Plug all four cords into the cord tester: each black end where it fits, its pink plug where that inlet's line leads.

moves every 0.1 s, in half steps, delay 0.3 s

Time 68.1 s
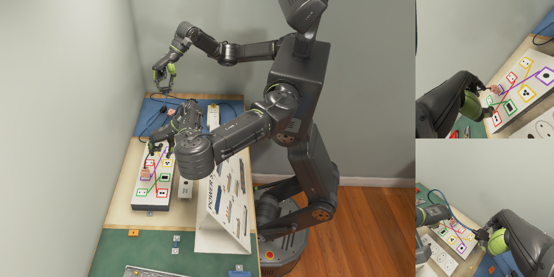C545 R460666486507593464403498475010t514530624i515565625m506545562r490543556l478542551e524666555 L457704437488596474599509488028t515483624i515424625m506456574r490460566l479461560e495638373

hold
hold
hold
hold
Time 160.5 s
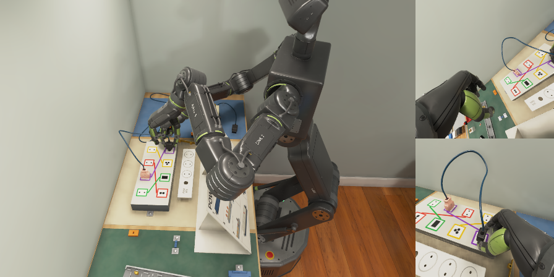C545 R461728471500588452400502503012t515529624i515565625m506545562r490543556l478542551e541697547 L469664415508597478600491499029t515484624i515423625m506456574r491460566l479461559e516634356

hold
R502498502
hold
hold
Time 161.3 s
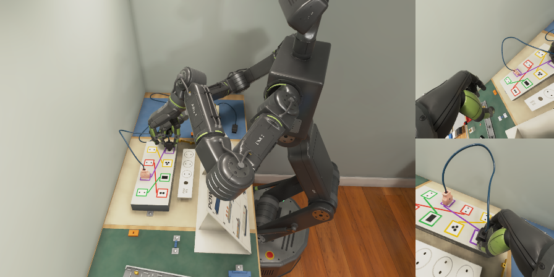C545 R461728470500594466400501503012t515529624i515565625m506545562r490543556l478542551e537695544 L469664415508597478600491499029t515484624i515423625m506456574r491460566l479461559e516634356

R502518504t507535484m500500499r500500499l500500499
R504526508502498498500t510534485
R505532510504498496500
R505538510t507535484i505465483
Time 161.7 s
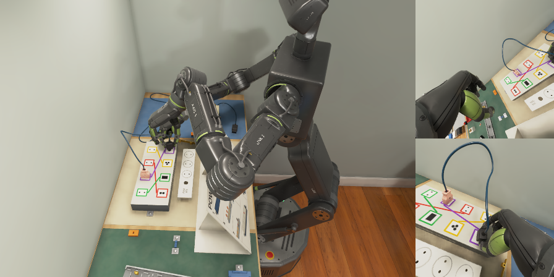C545 R461728470501594466400502502009t510531623i519564625m506545564r490543557l479542552e537694544 L469664415508597478600491499029t515484624i515423625m506456574r491460566l479461559e516634356

R507542512504500496500
R507546514504498494500
R507542512
hold
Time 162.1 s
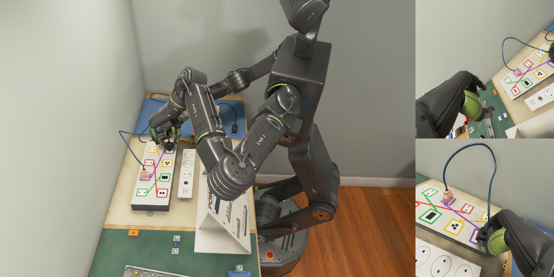C545 R461730471501594466400501500010t515529624i517564625m506545563r490543556l478542551e537694544 L470664415508597478600492499029t515484624i515423625m506456574r491460566l479461559e516634356

R507534512504502496500
hold
R507532510
R506524506
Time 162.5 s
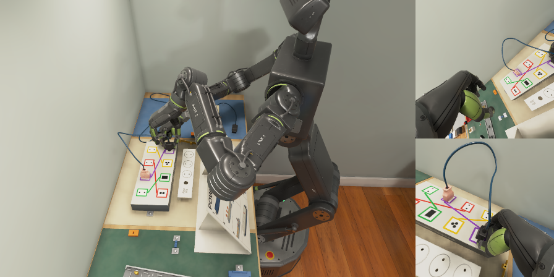C545 R461731471502594466400502499010t517530624i516565625m506545563r490543556l478542551e537694544 L470664414508597478600492499029t515484624i515423625m506456574r491459566l479461559e516634356

R506512500502500498500
R506498496498500500500
R507488492500500502500
R507488488512500503500
R507488486522500505500t505535484e473474482
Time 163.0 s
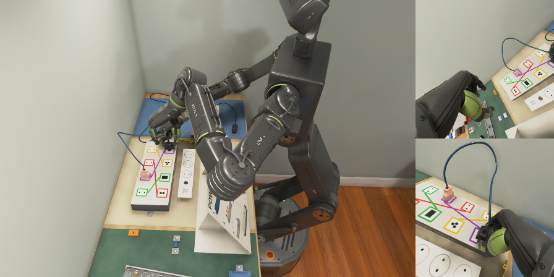C545 R461731471502594467400502499010t516530624i515565625m506545563r490543556l478542551e537694544 L469664415508597478600491499029t515484624i515423625m506456574r491460566l479461559e516634356

R507494490518500503500e473470492
R506500496e484480501
R506504500e492488502
R506508500e494490502
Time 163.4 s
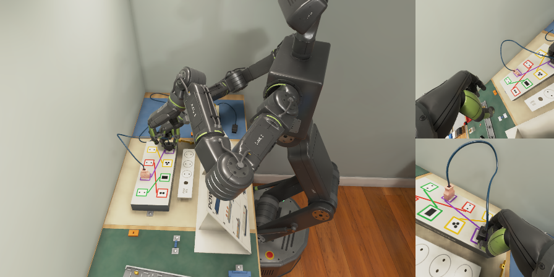C545 R461730470500597477400500499010t514530624i515565625m506545563r490543556l478542551e535692542 L469664415508597478600491499029t515484624i515423625m506456574r491460566l479461559e516634356

R506508500
hold
hold
R506506498
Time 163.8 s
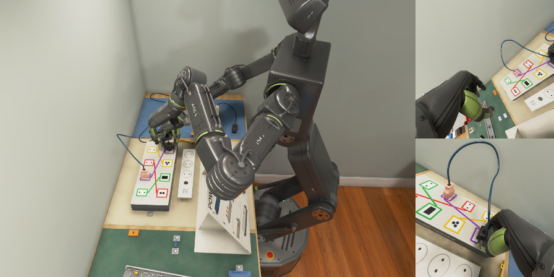C545 R461731470499598478400499499010t515530624i515565625m506545563r490543556l478542551e532689543 L469664415508597478600491499029t515484624i515423625m506456574r491459566l479461559e516634356

hold
R504506502498500498500
R500506504496500498500
R500510504
R502516504
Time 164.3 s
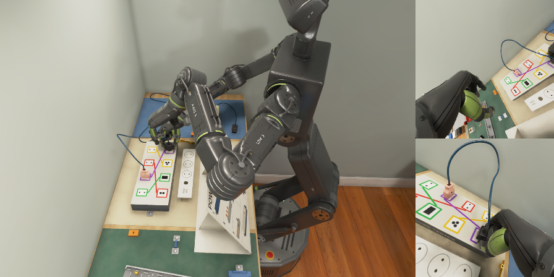C545 R461731470500598478400499499010t515530624i515565625m506545563r490543556l478542551e532689544 L469664415508597478600491499029t515484624i515423625m506456574r491460566l479461559e516634356

R502520506
R502524506
R502524504
R502524504
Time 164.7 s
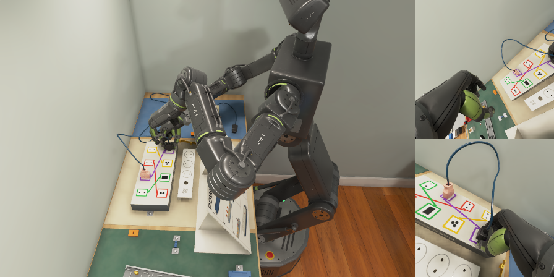C545 R461731470500597476400500499010t516530624i515565625m506545563r490543556l478542551e533689544 L470664415508597478600492499029t515484624i515423625m506456574r491460566l479461559e516634356

hold
hold
R504512500
R504502498500500500500t502527490i505473489
R504496496t500509498i501490498
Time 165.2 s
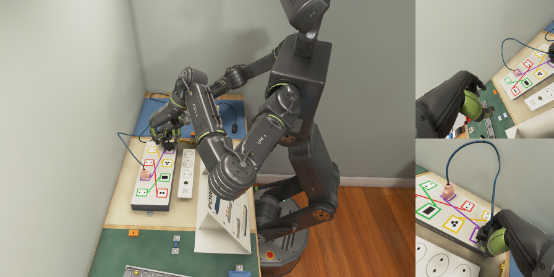C545 R461731471499597476400499499010t517530624i515565625m506545563r490543556l478542551e533689544 L470664415508597478600492499029t515484624i515423625m506456574r491460566l479461559e516634356

R506490494t500499500i500501500
R506490494t500497500i500503500
R504492496498500502500t501495500i501504500
R504494500t500492500i501506500m500499505r500499502l500499504
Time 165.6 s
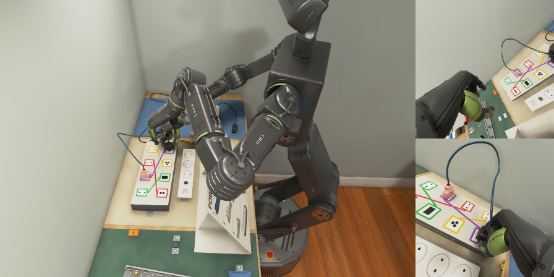C545 R461731470500597476400500499011t516529624i515566626m506545563r490543556l478542551e533689545 L469665415508597478600491499029t515484624i515423625m506456574r491460566l479461559e516634356

Rt499494500m500498507r500498506l500499503
Rt499497500i500502500m500499509r500499504l501498506
R502496502m500500506r500499503l500500503
R502488500496502498500m500501504r500500502l500500503
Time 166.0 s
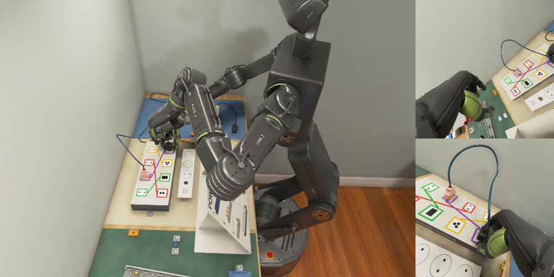C545 R462730469499597475400499499020t516523624i516571626m506544565r490542557l478541553e533689544 L469664415508597478600491499029t515484624i515423625m506456574r491460566l479461559e516634356

R502478500490502499500l500500502
R504474500488504499500m500500502r500500502
R506478500488504499500r500500502
R504484500r500500502l501500501
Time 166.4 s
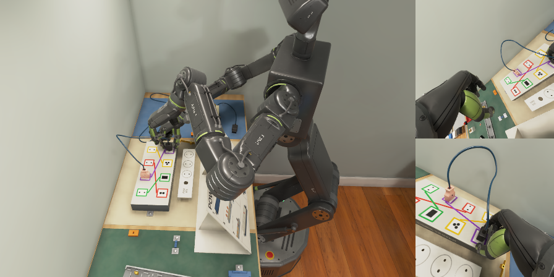C545 R462729469500596473400500500022t516521624i515572626m507544573r490541562l478540557e533689545 L469664415508597478600491499029t515484624i515423625m506456574r491460566l479461559e516634356

Rr500500502
hold
Rt499504501i499494500r500499502l500499501
hold
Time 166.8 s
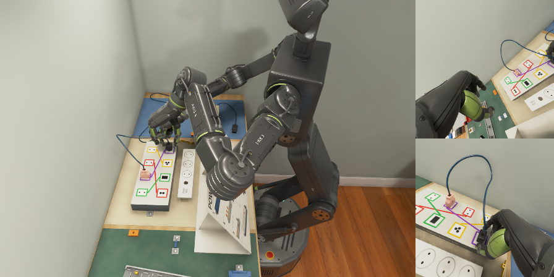C545 R462725469500594467400500502022t516521624i515572626m507543574r490541564l478540558e534690546 L469664415508597478600491499029t515484624i515423625m506456574r491460566l479461559e516634356

Rt500504500i500494500
Rt500506500i500500499
Rt500506499
Rt500505500
Rt500505500
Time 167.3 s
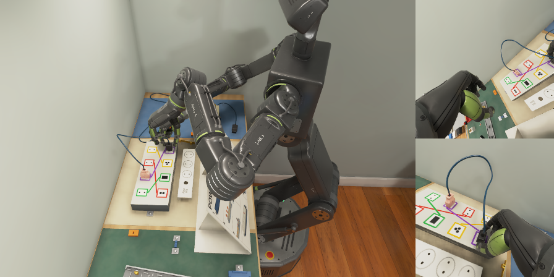C545 R462725469500594467400500502016t515525625i515569626m507543574r490540566l478539560e534690546 L469664415508597478600491499029t515484624i515423625m506456574r491460566l479461559e516634356

Rt501506498i501493499m500500499r500500499
Rt502519493i503479494m500500497r500500497l501501498
Rt503531486i505467487
Rt504533484i506466485m500500497r500500497l501501497
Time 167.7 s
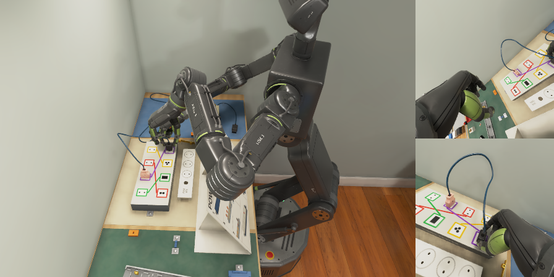C545 R462725469500594467400500502012t515530625i515570625m507543574r490540566l478539560e534690546 L469664415508597478600491499029t515484624i515423625m506456574r491459566l479461559e516634356

Rt504533485i505466485m500500497r500500497
Rm500500497r500500497l500500498
Rm500500497r500500497l500500498
Rm500500497r500500497l500500498
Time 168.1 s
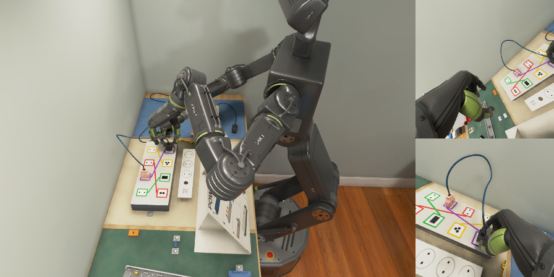C545 R462725469500594467400500502008t515533623i518568625m507543571r490540563l479540558e534690546 L469664415508597478600491499029t515484624i515423625m506456574r491460566l479461559e516634356

hold
Rm500500497r500501497l500501498
hold
Rm500500497l500501498
hold
